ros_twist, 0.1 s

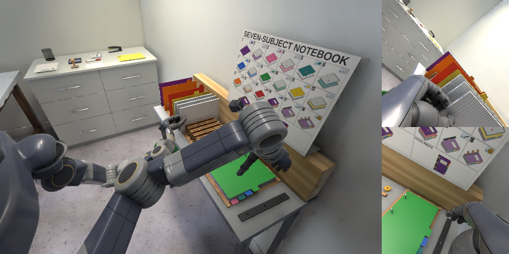R 612 -82 180, -9 20 -97, 99 -4 -10, 96, tips 15 -12 123, 21 106 124, 4 106 125, -13 107 122, -28 104 102. L 581 352 95, 96 29 0, 29 -96 0, 8, tips 15 -35 125, 21 -58 126, 4 -59 125, -13 -59 122, -27 -61 109. Base. Camera 277 -320 594, 37 71 -60, 88 -47 -1

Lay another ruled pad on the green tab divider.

right_twist: {linear: {x: 0.000, y: 0.000, z: 0.000}, angular: {x: 0.00, y: 0.00, z: 0.00}}
right_gripper: {position: 0.096}
right_thumb: {thumb_x: 0.000, thumb_y: 0.000, thumb_z: 0.000}
right_index: {index_x: 0.000, index_y: 0.000, index_z: 0.000}
right_middle: {middle_x: 0.000, middle_y: 0.000, middle_z: 0.000}
right_ring: {ring_x: 0.000, ring_y: 0.000, ring_z: 0.000}
right_little: {little_x: 0.000, little_y: 0.000, little_z: 0.000}
left_twist: {linear: {x: 0.000, y: 0.000, z: 0.000}, angular: {x: 0.00, y: 0.00, z: 0.00}}
left_gripper: {position: 0.000}
left_thumb: {thumb_x: 0.000, thumb_y: -0.016, thumb_z: 0.005}
left_index: {index_x: 0.000, index_y: 0.022, index_z: 0.001}
left_middle: {middle_x: 0.000, middle_y: 0.025, middle_z: 0.000}
left_ring: {ring_x: 0.000, ring_y: 0.024, ring_z: 0.001}
left_little: {little_x: 0.000, little_y: 0.024, little_z: 0.000}
cmd_vel: {linear: {x: 0.000, y: 0.000}, angular: {z: 0.00}}
